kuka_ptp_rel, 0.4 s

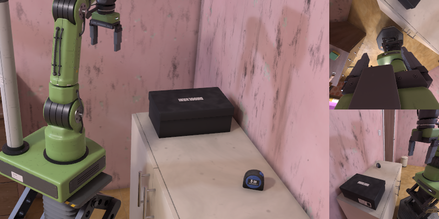R joints -12 5 2 87 5 88 9, 337 70 1172, 0 0 -100, 0 -100 0, 94. Torso joints 178. Camera -986 -923 1799, 77 42 -48, 51 -86 5

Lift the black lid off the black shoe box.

PTP_REL {A1 -15.08, A2 0.56, A3 -14.68, A4 1.39, A5 5.19, A6 -2.08, A7 -5.70}
GRIP(54.0)
